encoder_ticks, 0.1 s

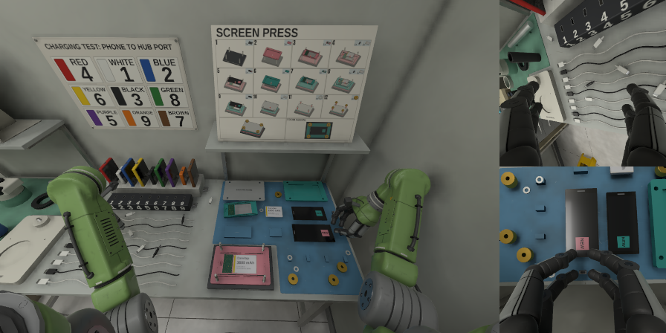R joints 28 -12 91 29 99 -165 56, 464 -303 55, -1 40 -92, 100 2 0, 15, tips 18 -16 146, 18 15 147, -18 16 147, -18 -15 146. L joints 33 -25 83 73 115 132 162, 417 504 131, 19 47 -86, -26 -82 -51, 126, tips 18 74 147, 18 -74 146, -18 -74 146, -18 74 147. Torso joints 600. Base. Camera 116 3 653, 74 3 -67, 4 -100 0
2369,1907,3088,2379,3173,169,2681,15,18,-16,146,18,15,147,-18,16,147,-18,-15,146,2427,1759,2993,2884,3352,3545,3894,126,18,74,147,18,-74,146,-18,-74,146,-18,74,147,600,0,0,2048

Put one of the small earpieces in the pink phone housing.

2370,1905,3072,2399,3160,174,2673,15,18,-16,147,18,15,147,-18,16,146,-18,-15,146,2427,1759,2992,2884,3352,3545,3894,126,18,74,147,18,-74,146,-18,-74,147,-18,74,147,600,0,0,2048
